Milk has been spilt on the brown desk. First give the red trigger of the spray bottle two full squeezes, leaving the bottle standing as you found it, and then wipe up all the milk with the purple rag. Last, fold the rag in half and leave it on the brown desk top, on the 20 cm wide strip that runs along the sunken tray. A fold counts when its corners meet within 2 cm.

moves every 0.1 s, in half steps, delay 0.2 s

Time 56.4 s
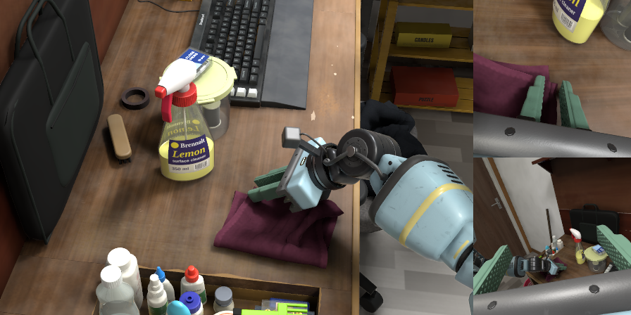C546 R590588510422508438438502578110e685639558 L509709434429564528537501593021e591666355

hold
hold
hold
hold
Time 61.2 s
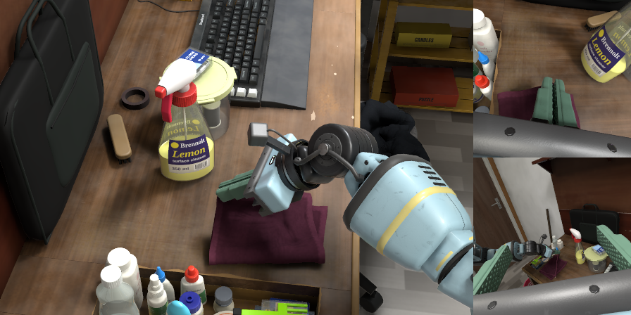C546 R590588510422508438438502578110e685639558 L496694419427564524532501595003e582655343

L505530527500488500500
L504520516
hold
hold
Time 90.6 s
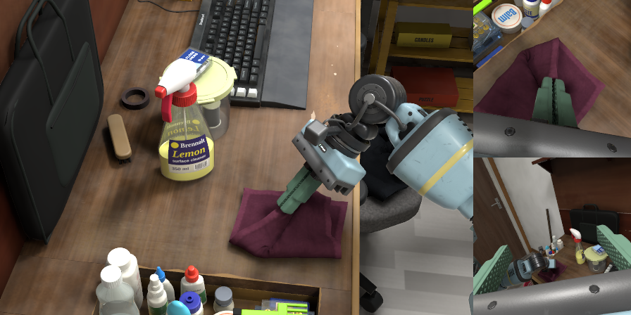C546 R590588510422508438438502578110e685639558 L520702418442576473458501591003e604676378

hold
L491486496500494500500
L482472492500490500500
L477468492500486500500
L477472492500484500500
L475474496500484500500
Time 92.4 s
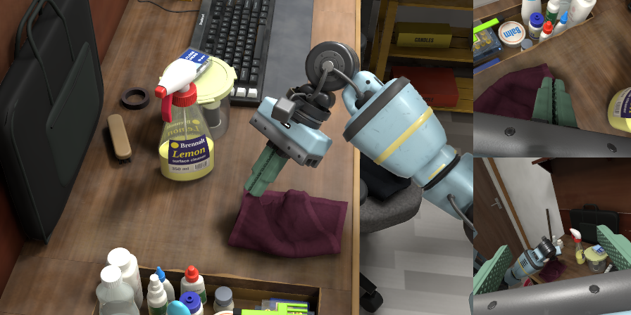C546 R590588510422508438438502578110e685639558 L507693418449577462435494576003e591676393

L485532518526482511500
L487532518527482512500
L492532518526482511500
L493530517524482507500
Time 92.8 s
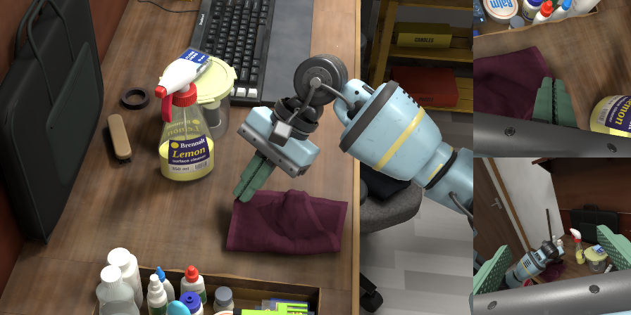C546 R590588510422508438438502578110e685639558 L503700422448580470426475562003e593677397

L497526515522486506500
L500524512518490504500
L501516506510494501500
hold
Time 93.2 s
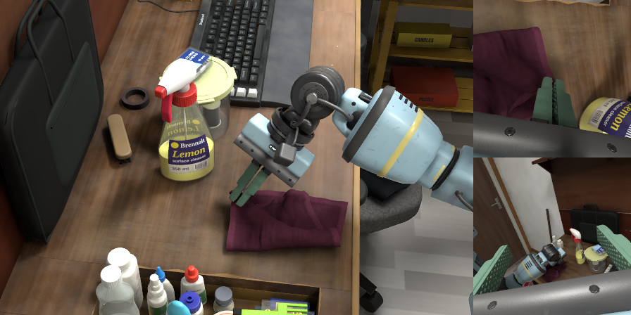C546 R590588510422508438438502578110e685639558 L501706426446581477421461547003e597677401

hold
hold
L503502510
L503504519
L505504525
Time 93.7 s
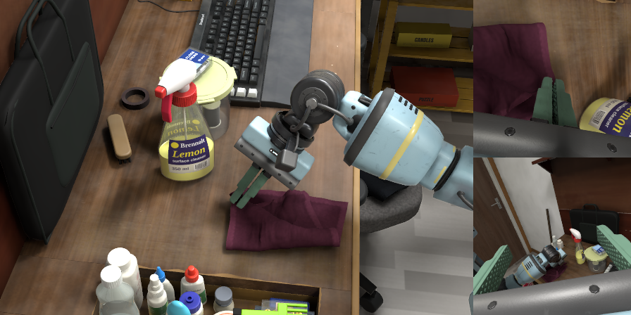C546 R590588510422508438438502578110e685639558 L501707426447582479420460545003e598677401

L505504522
hold
L502502504
hold
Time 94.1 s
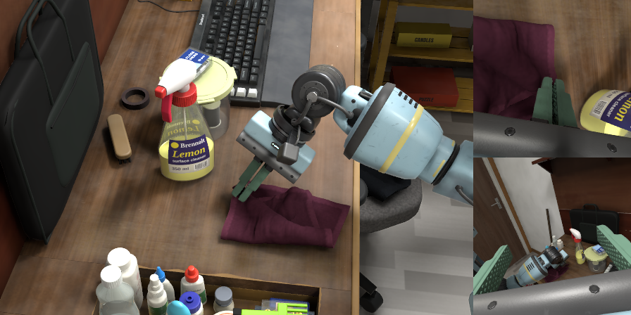C546 R590588510422508438438502578110e685639558 L502708430447582479420460545003e598677404

hold
L503486496
L504474491
L505468488
L507470492
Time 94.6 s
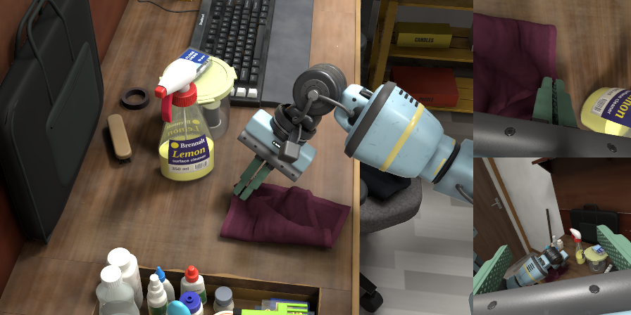C546 R590588510422508438438502578110e685639558 L503707431447582479420460545003e598677404

L507478501
L509490509
L509500516e510500515
L508510518
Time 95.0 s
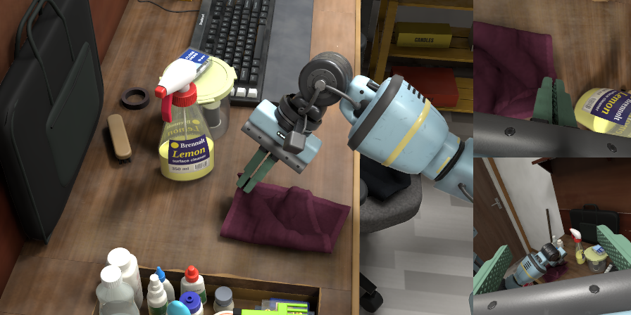C546 R590588510422508438438502578110e685639558 L504701429447582479420460545003e598677403

L504516516
L501522511
L499526510
L499524507
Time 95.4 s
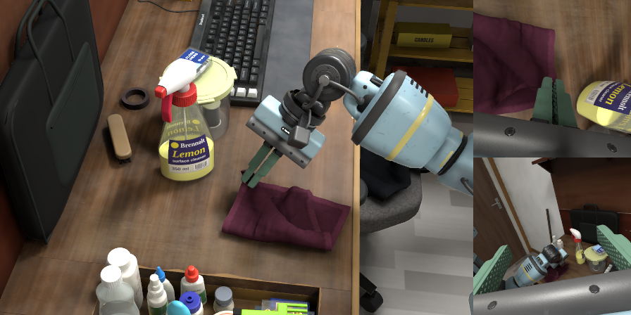C546 R590588510422508438438502578110e685639558 L506702433447582479420460545003e600677406

L498514505
hold
hold
hold
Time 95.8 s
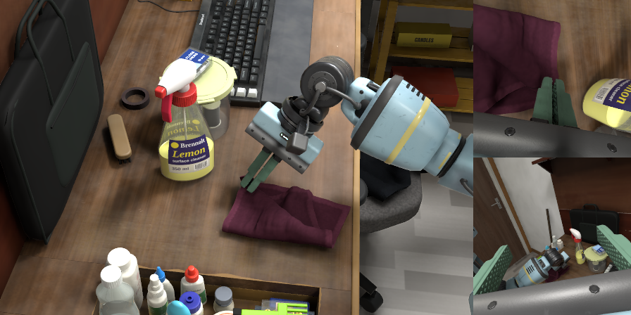C546 R590588510422508438438502578110e685639558 L506707434447582479420460545003e600677406

L501504502
L502508504500500500521
L500504504
L496498505
L493496504
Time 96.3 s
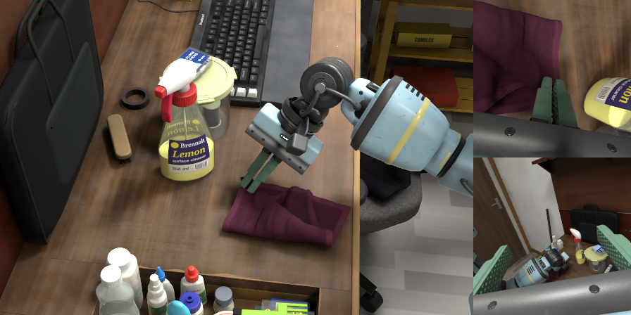C546 R590588510422508438438502578110e685639558 L506708435447582479420460545010e600677406

L492492502500502500506
L497470499496510500500
L504450498489520501520
L511452496487526501500
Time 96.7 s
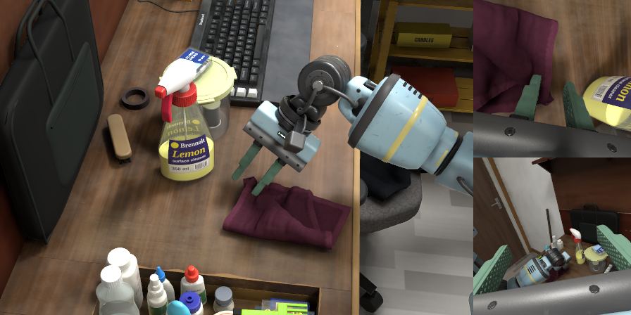C546 R590588510422508438438502578110e685639558 L505707435446582479421460545030e599676407

L516468491485530501500
L518480490486532503500
L518486492487532505500
L520488491485532506500
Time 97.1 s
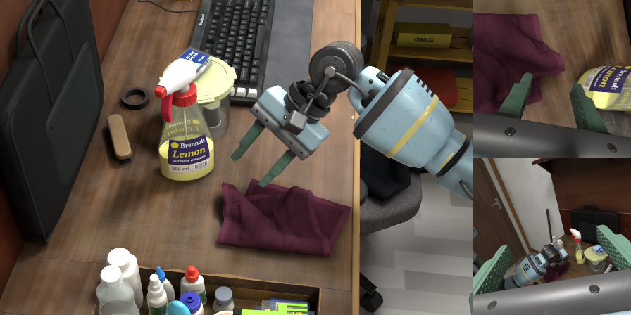C546 R590588510422508438438502578110e685639558 L507698434442579482431464563050e599677401

L520490491484532504500
L520488491484532504500e514498451
L520488491484532504500
L520488491484532504500
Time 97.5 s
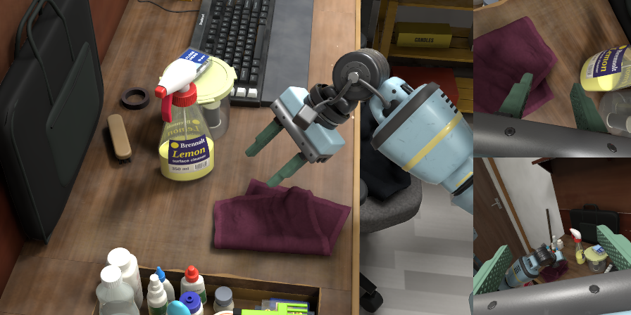C546 R590588510422508438438502578110e685639558 L511695432436575488450470581050e601677390

L520490491486534503500
L523492492487532505500
L523494492485532506510
L526498493485532506500
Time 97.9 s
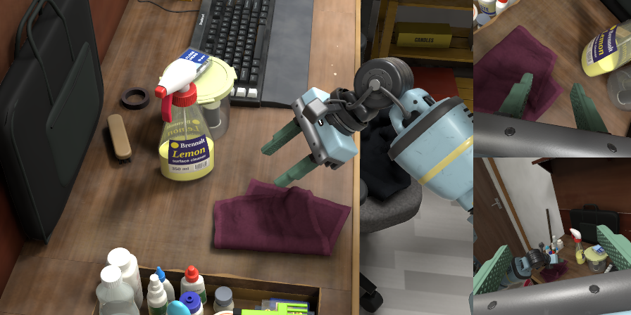C546 R590588510422508438438502578110e685639558 L516693430431572496472479594050e603676378

L526502493486532508500
L526506493487532509500
L527506492487532509500e511472437
L530508493487534509500e510468440
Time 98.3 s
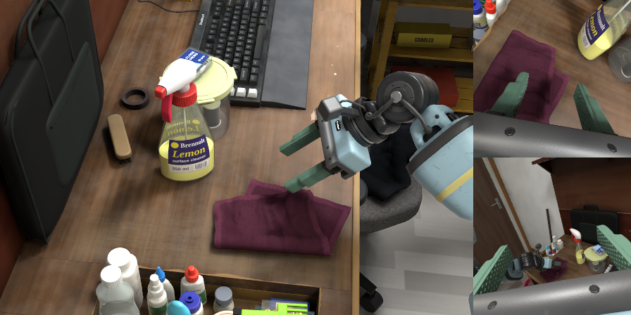C546 R590588510422508438438502578110e685639558 L521692429428569505496489599060e605672364

L528510494489532508500
L517506498494518506500
L504502500496506502500
hold
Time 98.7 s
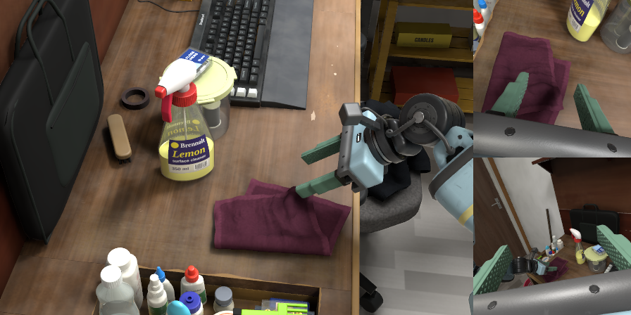C546 R590588510422508438438502578110e685639558 L527694427425565517521499598060e606665351

L500500500
L501502502502496499472
L504514507502484499500
L506524515500474500500
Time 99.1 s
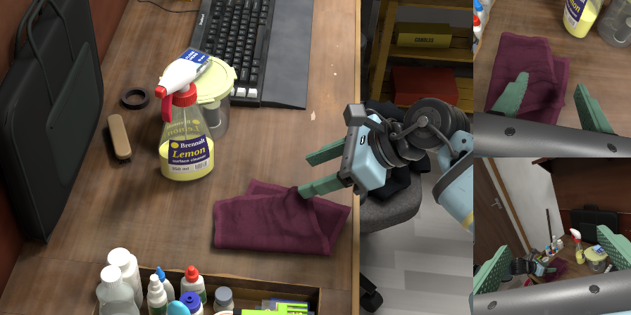C546 R590588510422508438438502578110e685639558 L528694427425564518524501597060e606664350

L506528519498470501500
L505530518500472500500
L502534512500480500500
L498538508500488500500
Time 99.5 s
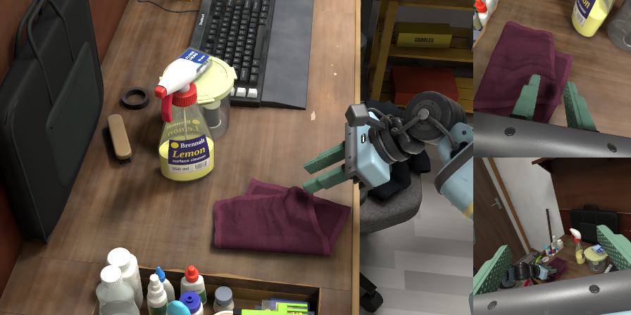C546 R590588510422508438438502578110e685639558 L529698430424564506508501600032e611670361

L493540504
L492538502
L496524500
hold
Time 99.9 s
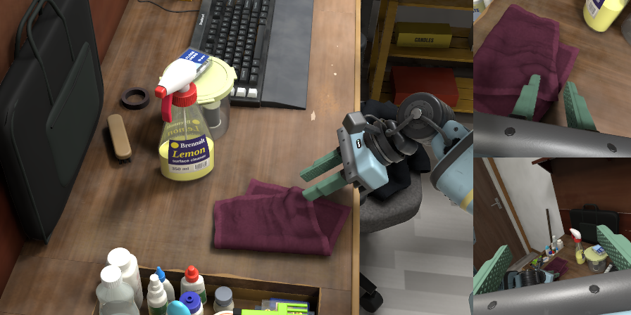C546 R590588510422508438438502578110e685639558 L528706432423564498497500600032e613673368

hold
L500498500500500500489
hold
hold
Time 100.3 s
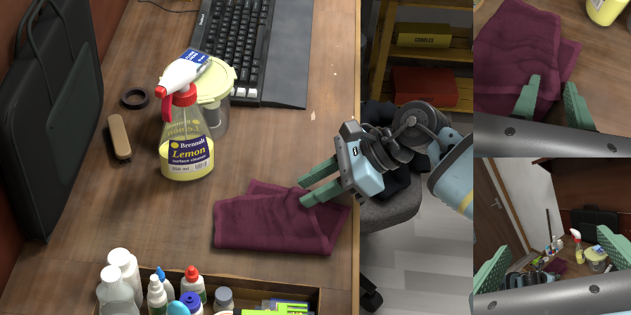C546 R590588510422508438438502578110e685639558 L528709432423564498497500600032e613673369

hold
L500500500500500500490
L499500498
L500500496500500500495
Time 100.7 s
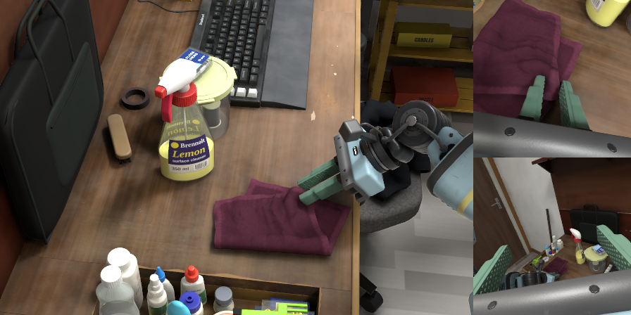C546 R590588510422508438438502578110e685639558 L528709432423564498497500600021e613673369

L500500496500500500494
L500500496
L500500496
L502498495
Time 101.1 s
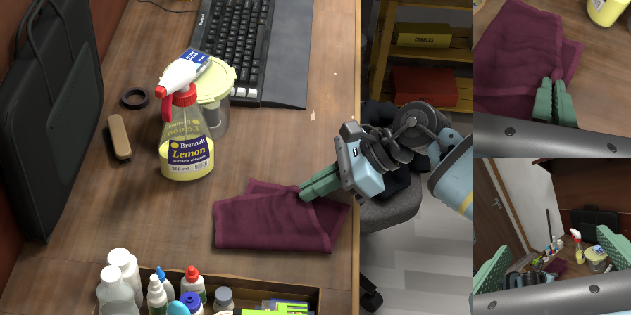C546 R590588510422508438438502578110e685639558 L528709432423564498497500600004e613673368

L501498497500500500490
L501498497
L503490494500502500500
L506480490500504500500
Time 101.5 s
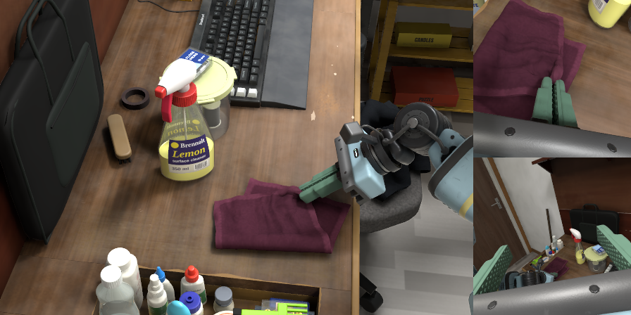C546 R590588510422508438438502578110e685639558 L528709431423564498497500600004e613672367

L508474489500506500500
L509476491
L506486494500502500500
hold
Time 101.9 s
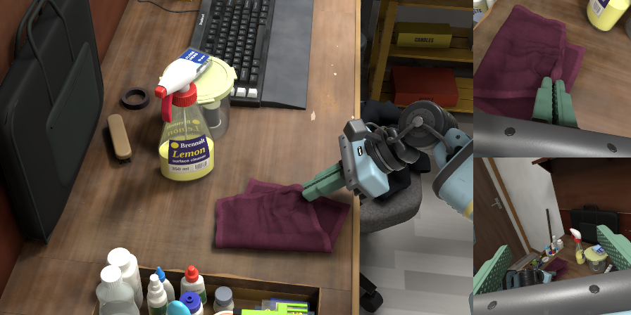C546 R590588510422508438438502578110e685639558 L529705429423564500500500600004e613671364

hold
L500500500
L502498499500502500500
L508498493500508500500
L516498487500514500500e509480463
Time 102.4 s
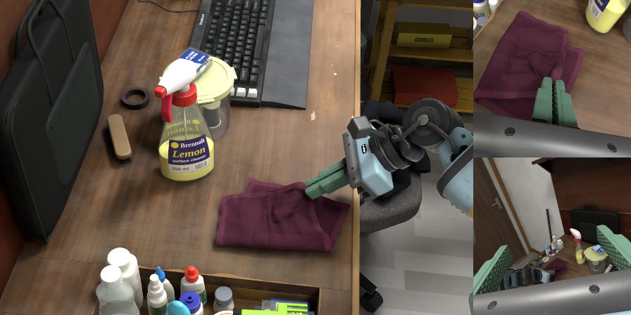C546 R590588510422508438438502578110e685639558 L530703428423564500501500600004e614671362

L520500482500518500500
L520500482500518500500
L518498483500518500500
L517498486500516500500
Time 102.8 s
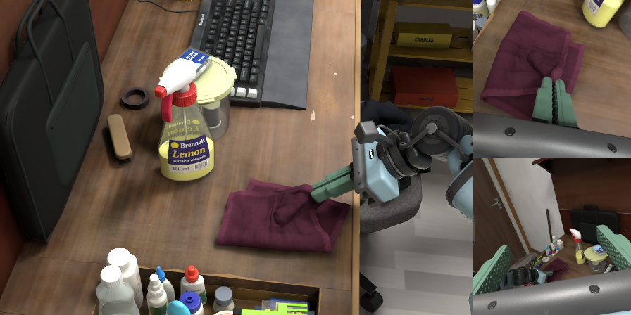C546 R590588510422508438438502578110e685639558 L533703426424564507509500600004e615667356

L513498491500510500500
L505500497
hold
hold
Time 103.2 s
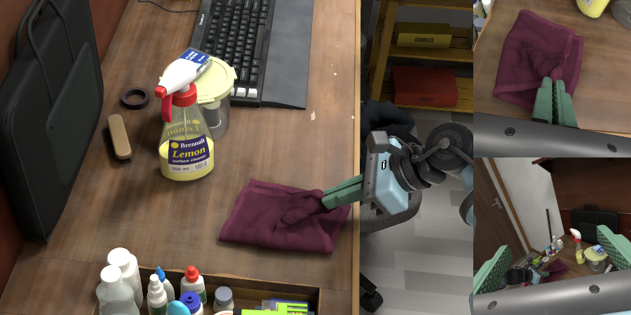C546 R590588510422508438438502578110e685639558 L536703423425564515520500598004e615661347

hold
L504502507500508500500
L507502517500516500500
L508504518500520500500
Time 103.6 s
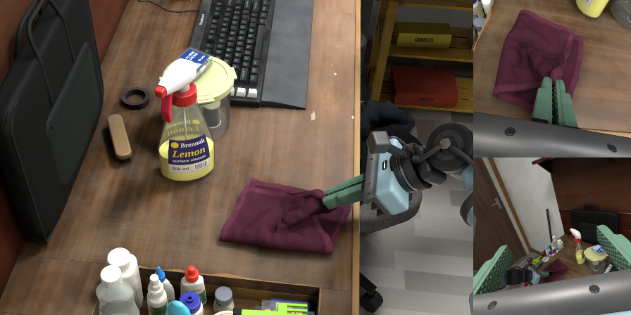C546 R590588510422508438438502578110e685639558 L536703423425564516520500598004e615661347

L510504518500520500500
L506502511
hold
hold
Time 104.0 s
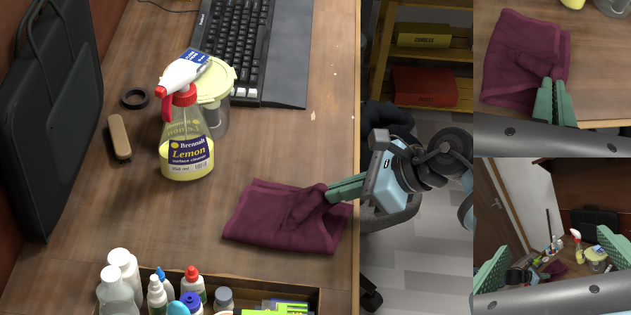C546 R590588510422508438438502578110e685639558 L538703427427564525533501594004e611659343

L500500500
L500502500
L502508495500502500500
L504514491499504498500
L502516487
L499512485500502500500
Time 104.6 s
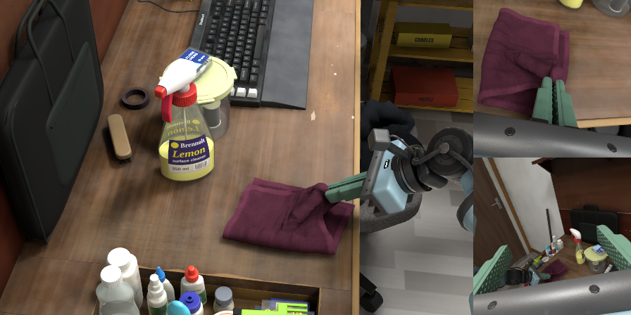C546 R590588510422508438438502578110e685639558 L538704426428564526534500594004e611659343

L497506481
L496502480
L493500479
L491498480
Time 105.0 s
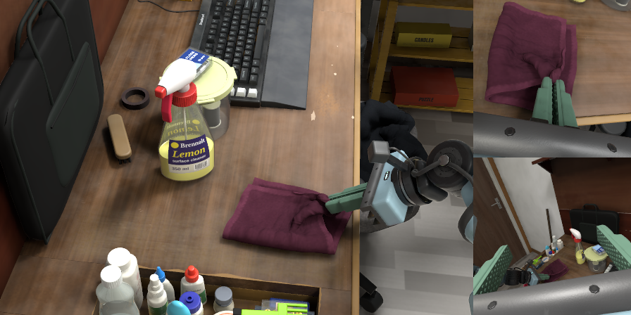C546 R590588510422508438438502578110e685639558 L538707423428564527535500594004e611657340

hold
L500500496
hold
hold
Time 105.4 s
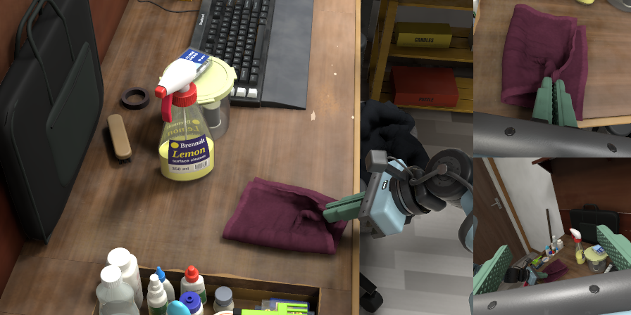C546 R590588510422508438438502578110e685639558 L537706419428564527535500594004e610654337

L505490509
L509482516e507508508
L511484519
L512492518
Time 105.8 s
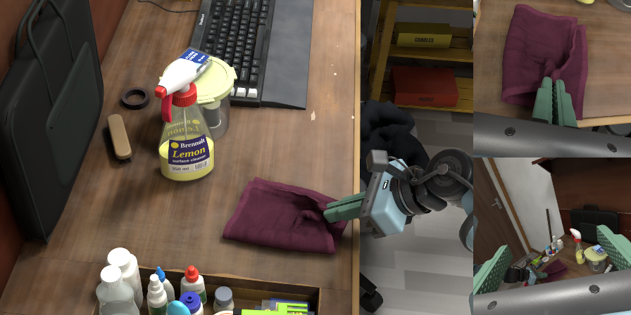C546 R590588510422508438438502578110e685639558 L537706420428564527535500594004e610654337

L514502517
L513512516
L510520510
L508522507
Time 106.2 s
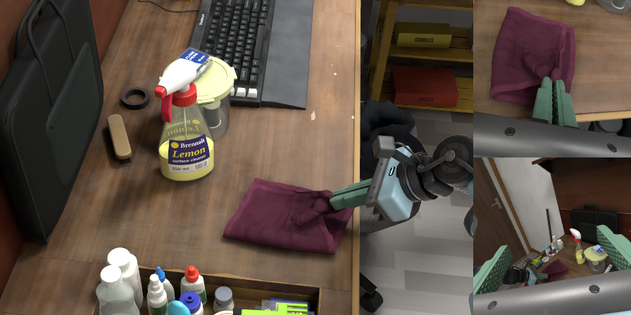C546 R590588510422508438438502578110e685639558 L540704424428564527535500594004e612656340

L504514503
hold
hold
L496488502
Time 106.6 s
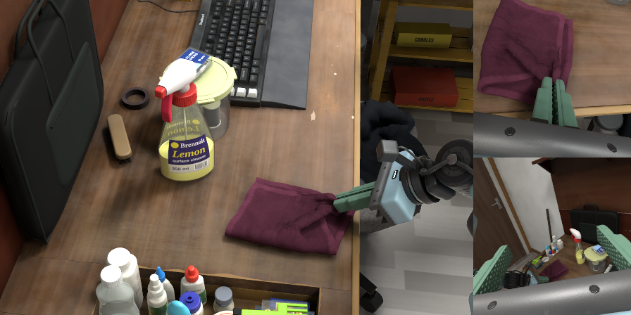C546 R590588510422508438438502578110e685639558 L542708425428564527535500594004e614658342

L491476505
L489470504
L488470502
L487472501
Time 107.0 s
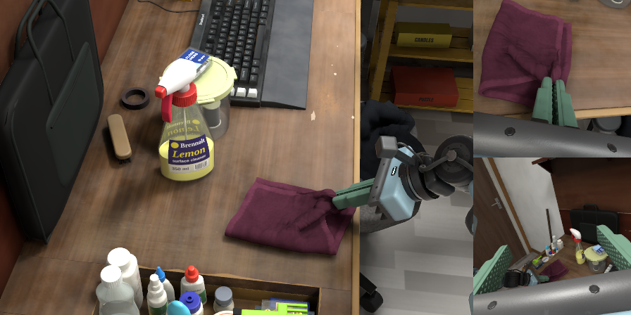C546 R590588510422508438438502578110e685639558 L541705426428564527535500594004e613658342

L484474500
L483474498
L482474496
L482474496e485496494
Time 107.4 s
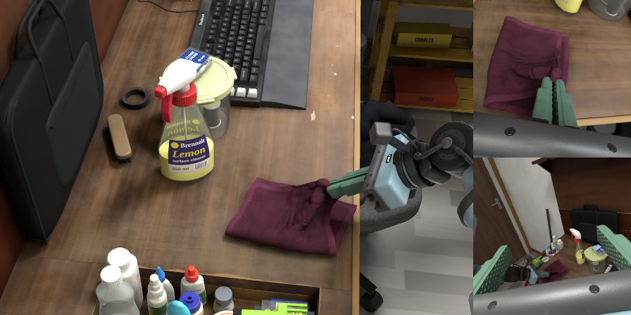C546 R590588510422508438438502578110e685639558 L538699426428564527535500594004e608657341

L484476495
L489486497
hold
L500500500
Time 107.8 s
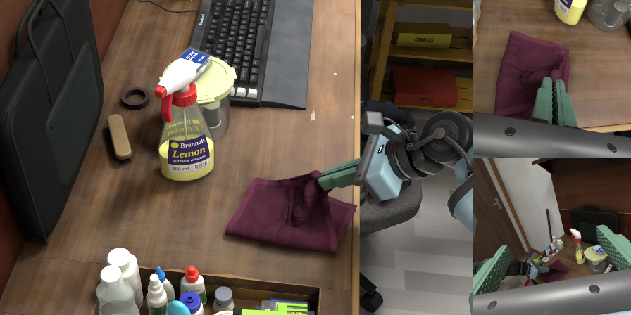C546 R590588510422508438438502578110e685639558 L534694425428565527535500594004e605656339

hold
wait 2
L494496489
L487490480
L482486476
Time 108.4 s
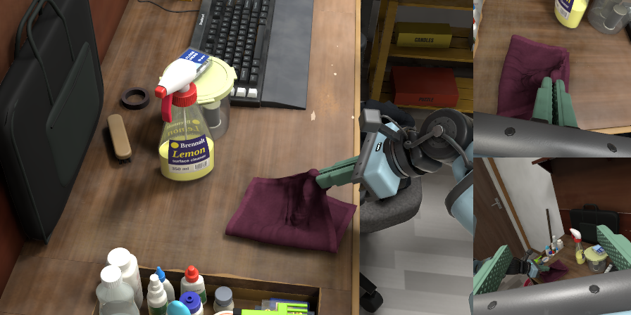C546 R590588510422508438438502578110e685639558 L534693425428564527535500594004e604656339

L482486476
L482486476
L483488477
L491494487
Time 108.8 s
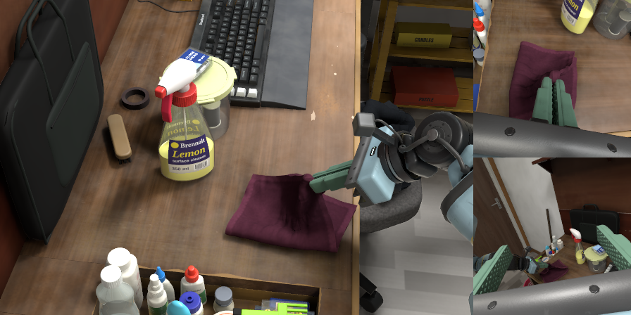C546 R590588510422508438438502578110e685639558 L530691420428565527535500594004e602652335

hold
hold
hold
hold
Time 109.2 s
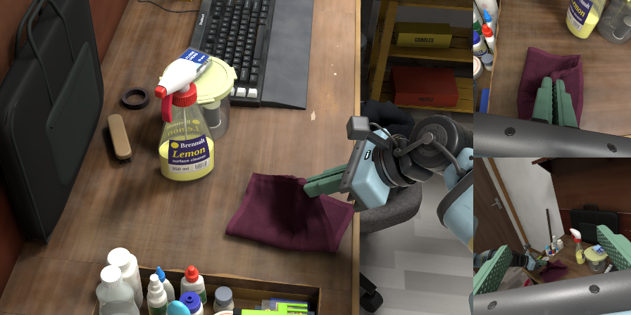C546 R590588510422508438438502578110e685639558 L528689417428565527535501594004e600649332

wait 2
L506508494
L512518489
L516524487
L518524490
